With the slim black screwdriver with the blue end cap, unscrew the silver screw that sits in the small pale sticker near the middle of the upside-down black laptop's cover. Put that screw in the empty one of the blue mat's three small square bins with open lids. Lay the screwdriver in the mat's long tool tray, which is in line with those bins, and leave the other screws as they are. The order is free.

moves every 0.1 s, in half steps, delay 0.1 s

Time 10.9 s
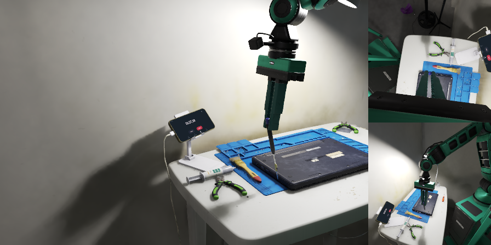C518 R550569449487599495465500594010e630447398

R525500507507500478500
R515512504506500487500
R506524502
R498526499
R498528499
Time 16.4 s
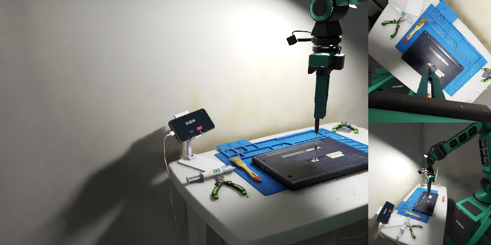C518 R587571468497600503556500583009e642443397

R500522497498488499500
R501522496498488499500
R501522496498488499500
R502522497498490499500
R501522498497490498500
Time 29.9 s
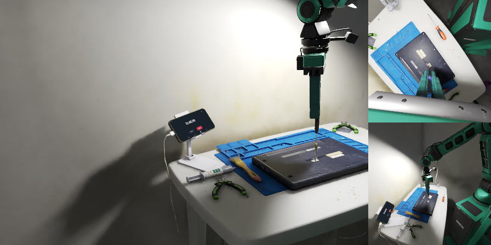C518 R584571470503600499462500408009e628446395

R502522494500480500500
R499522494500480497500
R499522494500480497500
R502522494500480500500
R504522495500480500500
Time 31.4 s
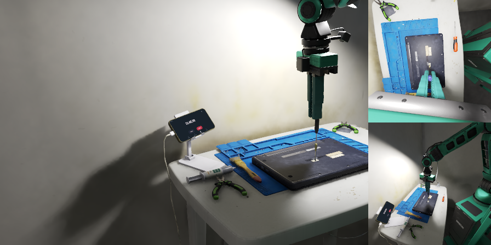C518 R584571469503600501516501401009e627445392

R501522496498478499500
R501522496498478499500
R502522494498478499500
R502522494498478499500
R502522494498478499500
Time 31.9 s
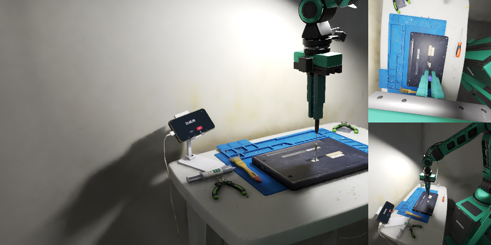C518 R584571468503600502536501407009e627445391

R502522494498476499500
R502522494498476499500
R501522496498478499500e478516521
R502522494498478499500
R502522494500476497500
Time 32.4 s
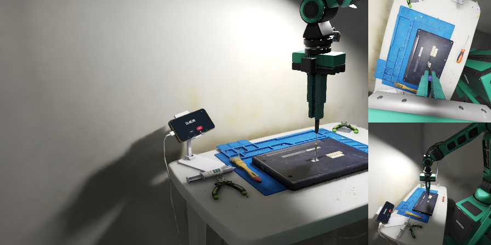C518 R584571468502600502554501416009e626445390

R504522495498476499500
R504522495498478499500
R501522496498486499500
R501522496
hold
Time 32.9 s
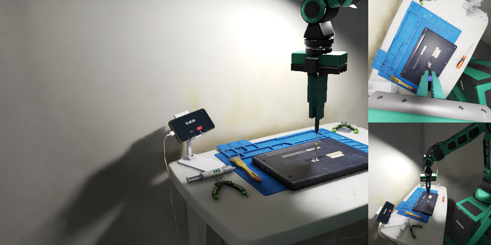C518 R584571468502600503568501427009e626445389

hold
hold
hold
R502522494498490499500
R502522494498480499500
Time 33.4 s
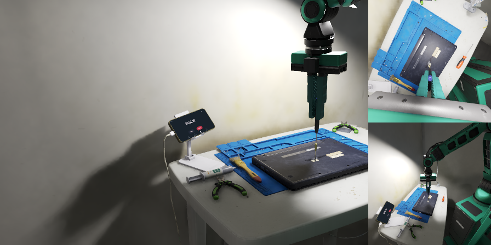C518 R584571468502600503569501427009e626445389

R502522494498476499500
R502522494498476499500
R502522494498476499500
R502522494498474499500
R502522494498474499500
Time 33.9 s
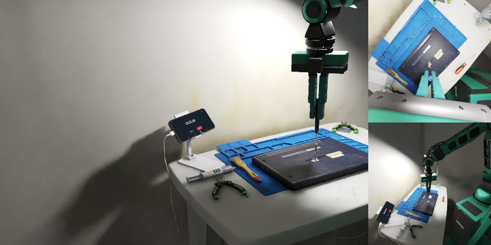C518 R584571468501600503583501444009e626444388

R501522496498474499500
R501522496498474499500
R501522496498474499500
R504522495498472499500
R504522495498472499500
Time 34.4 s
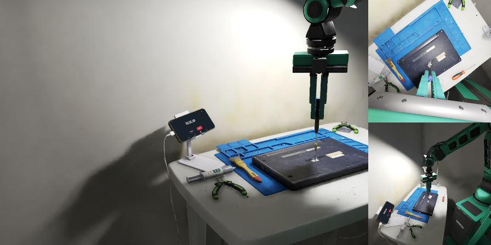C518 R585571467501600504594501465009e626444388

R504522495498472499500
R501522496498472499500
R501522496498470499500
R502522494498470499500
R504522495498470499500
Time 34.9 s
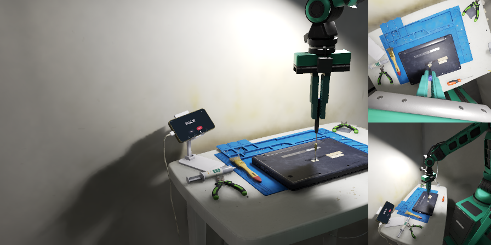C518 R585571467500600504600501491009e626444387

R504522495498470499500
R501522496500470497500
R501522496500468497500
R502522497498468499500
R504522495498468499500
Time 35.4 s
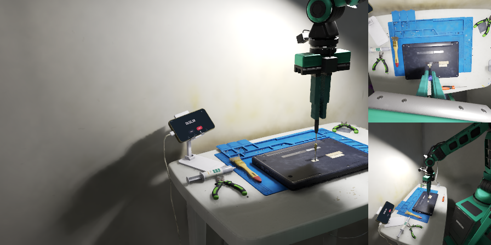C518 R585571467499600504598500520009e626444387

R502522497500468497500e474518523
R502522497500470497500e471518523
R502522497498482499500
hold
R501522496500498497500
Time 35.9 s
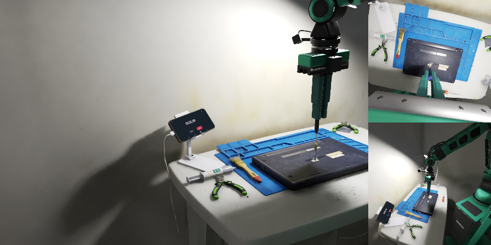C518 R586571468498600503591501541009e625444386

hold
hold
hold
hold
hold
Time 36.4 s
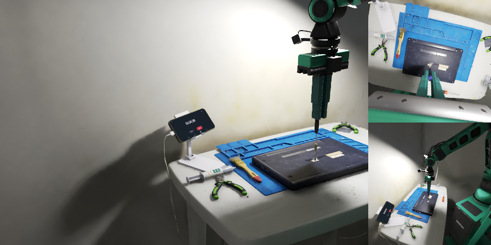C518 R586571467498600504591500542009e625444386

R501520496
R500512497
R498502499
R498494499
R498486499498508499500
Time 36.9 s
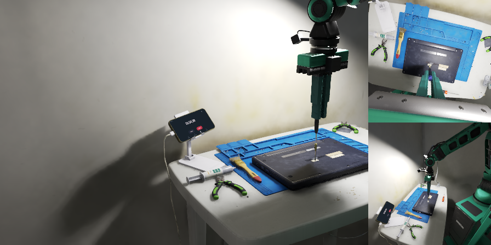C518 R586571468499600503591500542009e625444386

R498486499500544500500
R496494499500582500500
R494498498500600500500
R494498498500602500500
R493498499500600500500
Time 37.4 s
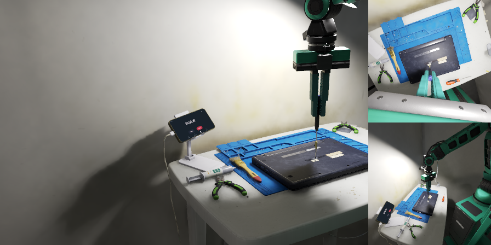C518 R585570468501600503598500482009e626444387

R494498501500604500500
R494498501501602498500
R496498502501602498500
R496498502500602500500e495512532
R498498503502604501500
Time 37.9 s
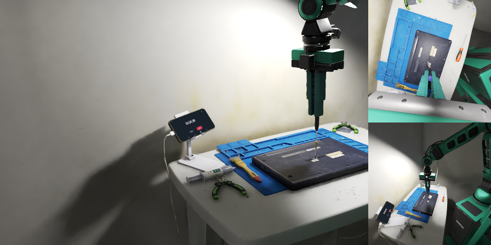C518 R584569469503600501540500408009e627445390

R499500502500604500500
R500500503500602500500
R500498503500602500500
R500496503500604500500
R503498502500606500500
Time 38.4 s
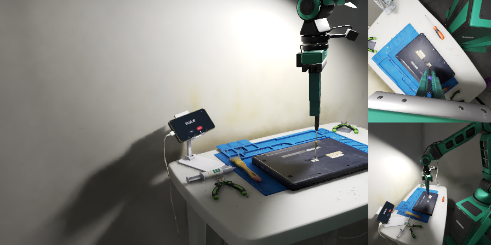C518 R584569470503600499446500416009e629445394

R504498501500606500500
R503498500500604500500
R503498500500602500500
R504500498500604500500e511506522
R505498497502604501500
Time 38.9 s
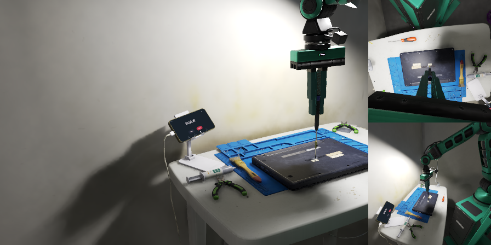C518 R585569470500600497400500498009e634445398

R501498496502604501500
R504498495500602500500
R504500495500606500500
R502498494500604500500
R501498493500602500500
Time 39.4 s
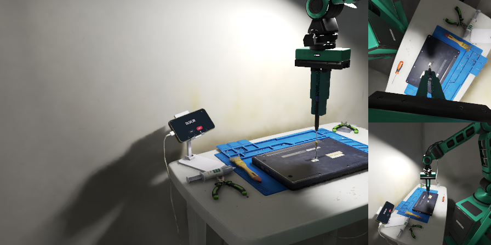C518 R586570470498600499444500583009e639444398

R501498493500602500500
R498498493500604500500
R498498493500604500500
R498498493500604500500e500506516
R497500495500598500500
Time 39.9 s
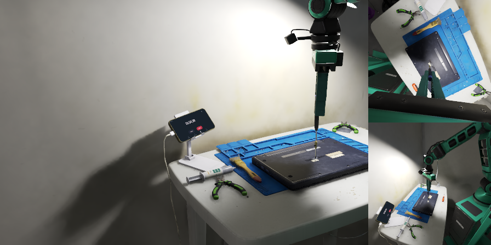C518 R587569468497600501537500593009e642443398

R497500495501558498500
R500498497501520498500
hold
hold
R501506498
